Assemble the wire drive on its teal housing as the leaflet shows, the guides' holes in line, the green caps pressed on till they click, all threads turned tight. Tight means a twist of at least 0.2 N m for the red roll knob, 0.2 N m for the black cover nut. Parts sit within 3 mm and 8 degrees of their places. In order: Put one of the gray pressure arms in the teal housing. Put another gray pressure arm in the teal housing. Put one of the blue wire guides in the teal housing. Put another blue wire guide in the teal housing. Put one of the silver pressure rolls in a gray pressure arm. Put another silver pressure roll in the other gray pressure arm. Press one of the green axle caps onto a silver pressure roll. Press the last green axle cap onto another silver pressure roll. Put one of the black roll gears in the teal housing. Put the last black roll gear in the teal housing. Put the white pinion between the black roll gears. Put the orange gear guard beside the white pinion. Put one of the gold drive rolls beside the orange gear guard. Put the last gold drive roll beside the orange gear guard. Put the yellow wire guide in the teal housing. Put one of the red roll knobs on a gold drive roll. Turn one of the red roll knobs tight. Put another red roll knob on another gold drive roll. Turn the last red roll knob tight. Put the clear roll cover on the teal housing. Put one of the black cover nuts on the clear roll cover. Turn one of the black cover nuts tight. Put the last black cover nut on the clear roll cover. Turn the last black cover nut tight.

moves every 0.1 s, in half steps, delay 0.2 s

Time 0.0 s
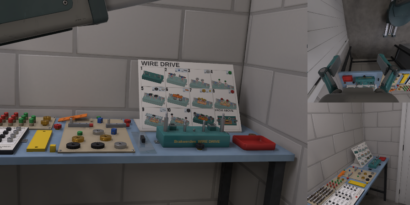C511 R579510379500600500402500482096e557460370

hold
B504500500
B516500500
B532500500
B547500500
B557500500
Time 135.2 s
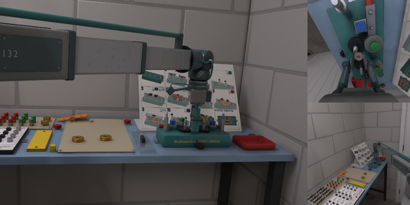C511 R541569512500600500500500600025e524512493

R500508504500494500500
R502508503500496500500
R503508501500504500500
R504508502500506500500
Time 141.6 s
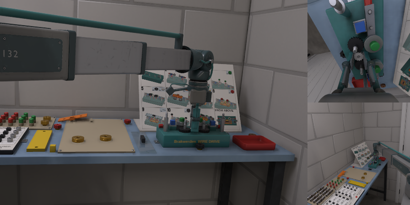C511 R541569512500600500501500600025e524512493

R502508503500498500500
R504508502500504500500
R503508501500506500500
hold
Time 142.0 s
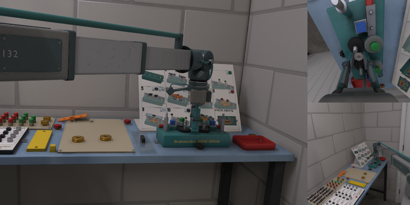C511 R541569512500600500499500600025e524512493

R503508501500496500500
R502506499500494500500
R501508497
R501508497500502500500
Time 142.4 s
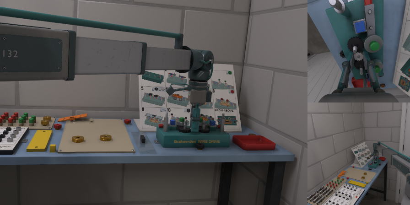C511 R541569512500600500499500600025e524512493

R499508498500508500500
R497506499498506501500
R497508499498498501500
R497508499498492501500
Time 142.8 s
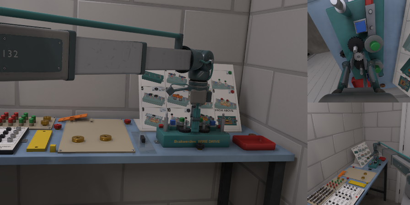C511 R541569512500600501500499600025e524512493

R496508500500494500500
R497506502500502500500
R498506504500506500500
hold
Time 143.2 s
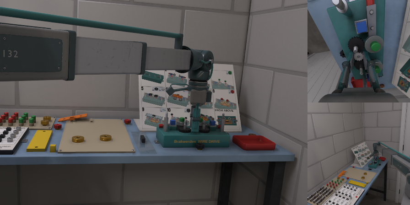C511 R541569512501600500498500600025e524512493

R498506504499504503500
hold
hold
R497506502500500500500
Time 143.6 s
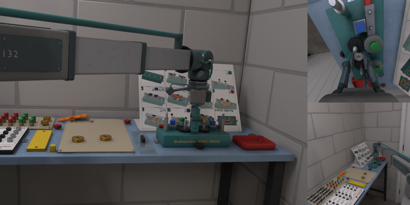C511 R541569512500600500501500600025e524512493

hold
hold
R500500500
hold
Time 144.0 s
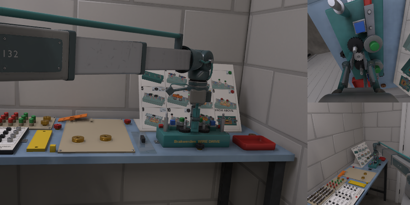C511 R541569512500600500501500600025e524512493

hold
hold
R499500503500500500510
R499500503500500500507
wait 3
